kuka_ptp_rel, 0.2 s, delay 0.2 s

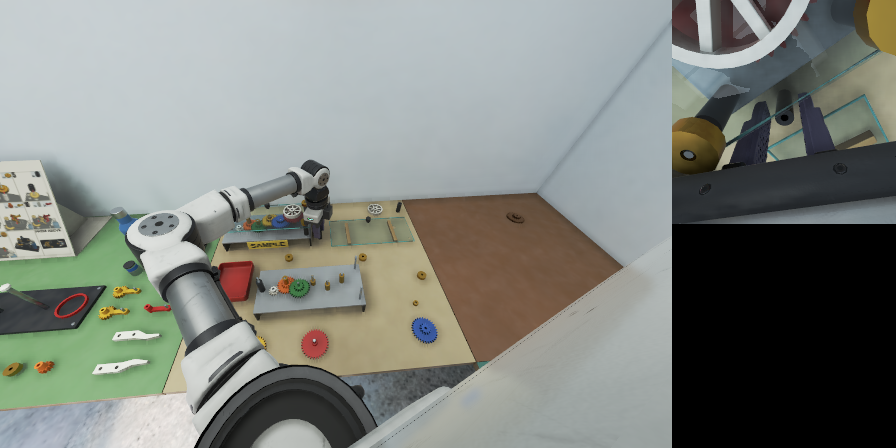R joints -24 95 98 94 86 82 64, 741 -211 36, 0 0 -100, 73 -69 0, 28. Torso joints 560. Base. Camera 243 -35 594, 64 -31 -71, -43 -90 0

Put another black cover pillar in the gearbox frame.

GRIP(0.0)
